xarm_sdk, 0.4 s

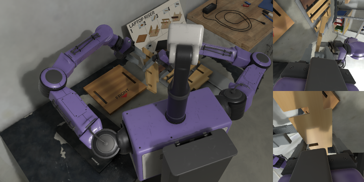R 420 -57 221, 10 69 -72, -25 -68 -69, 86. L 483 -17 272, -25 -68 -69, -24 -65 73, 42. Base. Camera -364 242 1113, 61 -17 -77, -31 -95 -4
right.set_servo_cartesian([419.8, -56.6, 220.9, -136.2, 5.7, -14.6])
right.set_gripper_position(776)
left.set_servo_cartesian([482.8, -17.1, 271.6, 133.5, 0.2, -20.3])
left.set_gripper_position(380)
base.move(0.0, 0.0, 0.0)

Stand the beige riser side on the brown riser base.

right.set_servo_cartesian([419.8, -56.9, 221.0, -136.2, 5.7, -14.6])
right.set_gripper_position(685)
left.set_servo_cartesian([469.2, -52.4, 236.1, 133.5, 0.2, -19.8])
left.set_gripper_position(272)
base.move(0.2, 0.0, 0.0)
